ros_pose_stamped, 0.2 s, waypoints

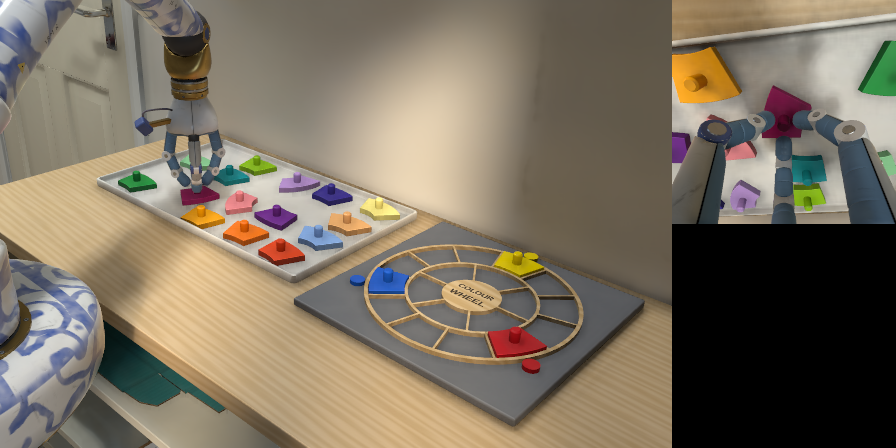R 573 257 40, 0 -1 -100, 58 82 -1, 22, tips 0 -19 147, 17 9 146, -17 9 147. Base. Camera -145 -703 543, 67 59 -44, 67 -74 3
pose: {position: {x: 0.5733, y: 0.2565, z: 0.0395}, orientation: {x: 0.303, y: 0.953, z: -0.005, w: 0.001}}
gripper: {position: 0.0222}
thumb: {thumb_x: 0.0000, thumb_y: -0.0191, thumb_z: 0.1469}
index: {index_x: 0.0166, index_y: 0.0094, index_z: 0.1464}
middle: {middle_x: -0.0166, middle_y: 0.0093, middle_z: 0.1467}
base: {forward: 0.0000, left: 0.0000, turn_left: 0.000}

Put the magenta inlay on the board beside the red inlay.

pose: {position: {x: 0.5734, y: 0.2567, z: 0.0332}, orientation: {x: 0.303, y: 0.953, z: -0.005, w: 0.001}}
gripper: {position: 0.0187}
thumb: {thumb_x: 0.0000, thumb_y: -0.0161, thumb_z: 0.1469}
index: {index_x: 0.0146, index_y: 0.0084, index_z: 0.1464}
middle: {middle_x: -0.0136, middle_y: 0.0083, middle_z: 0.1467}
